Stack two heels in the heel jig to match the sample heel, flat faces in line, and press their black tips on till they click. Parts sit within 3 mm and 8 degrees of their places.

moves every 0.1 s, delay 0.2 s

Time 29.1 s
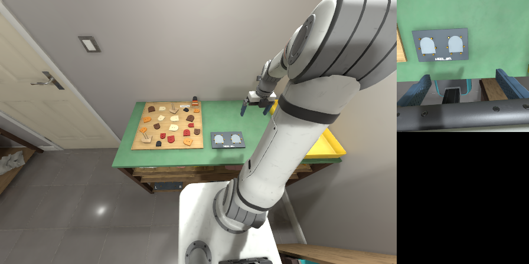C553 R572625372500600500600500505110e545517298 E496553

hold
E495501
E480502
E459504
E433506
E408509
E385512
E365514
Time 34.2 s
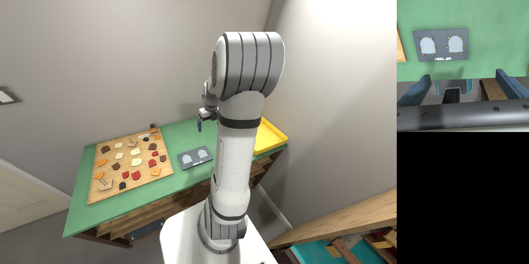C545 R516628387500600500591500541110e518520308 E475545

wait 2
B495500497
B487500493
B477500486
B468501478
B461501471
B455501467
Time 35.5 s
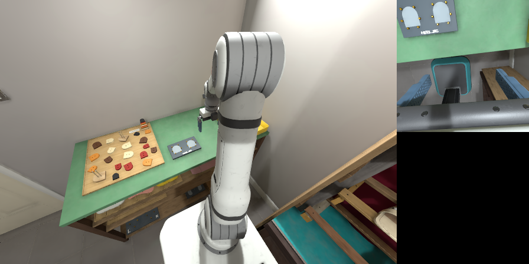C545 R517628387500600500591500541110e518520308 E475545

B451503453
B458503456
B466503462
B473504472
B482504481
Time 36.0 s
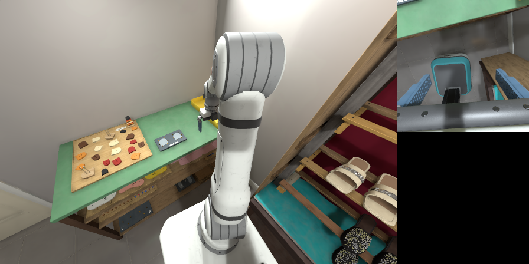C545 R516627387500600500591500541110e518520309 E475545

R499500500
B498504498
B500504504
R500499499 B501504511
B502504520
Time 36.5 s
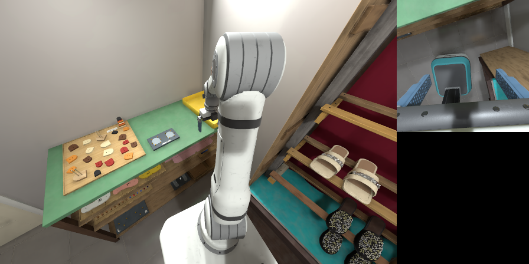C545 R516628387500600500591500541110e518520308 E475545

B502504530
R498500500 B503505538
B503505545
B503506551
B503506558
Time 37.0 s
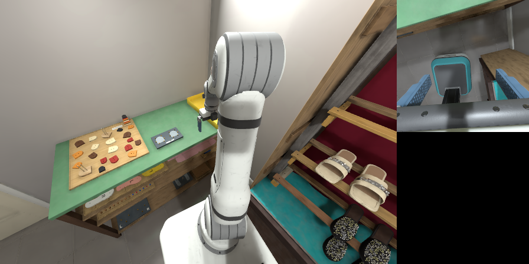C545 R516628387500600500591500541110e518520308 E475545

B504507564
B505508569
R499501500 B505508574
R500500499 B506509580
B506510585
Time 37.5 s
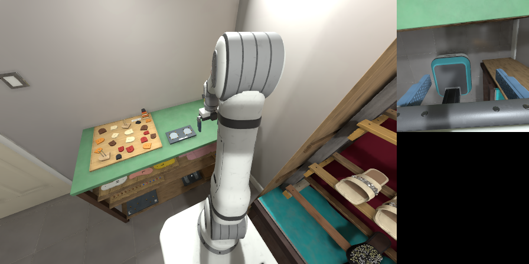C545 R516628387500600500591500541110e518520308 E475545

B506510587
R501500500 B505511593
B508514593
B508514595
B506512601
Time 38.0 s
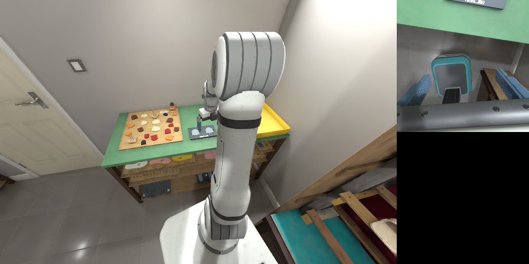C545 R515628387500600500591500541110e516520309 E475545

B509516600
R498500500 B512521593
B510516591
B511517595
B514523584
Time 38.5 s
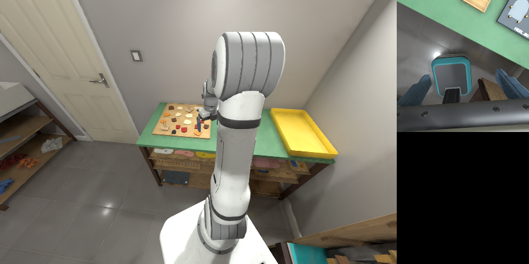C545 R516628387501600500591500541110e520520308 E475545

B511520584
B508518590
B512525581
B510527579
R496501501 B506522581
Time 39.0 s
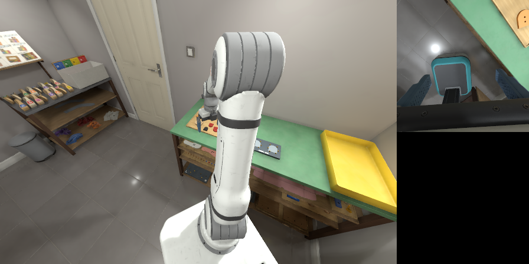C545 R515627387500600500591500541110e515520309 E475545

B508526581
B510532574
B506527575
B504527578
B506534566
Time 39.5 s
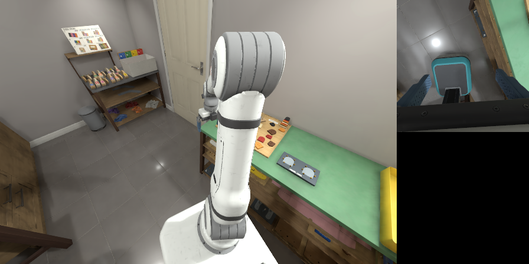C545 R516628387501600500591500541110e520520308 E475545

B505534567
B502532567
B505536562
B504539557
B501536555
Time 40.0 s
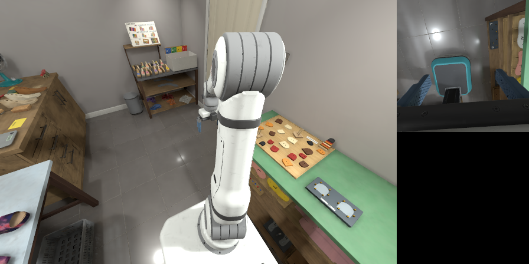C545 R515628387500600500591500541110e516520309 E475545

B502538551
B504542540
B502541537
B502541538
B503543538
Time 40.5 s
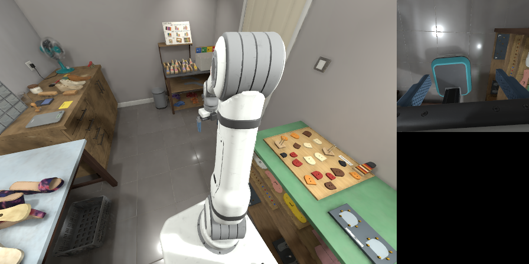C545 R516628387500600500591500541110e519520308 E475545

B504543538
B505543535
B507543527
R500500500 B507544512
hold
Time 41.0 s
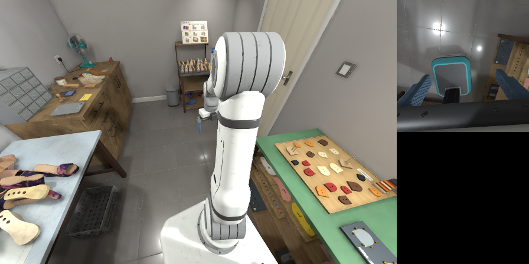C545 R515628387500600500591500541110e517520308 E475545

B507544495
B508544489
R499501501 B510543477
B513543465
R502500500 B515543452
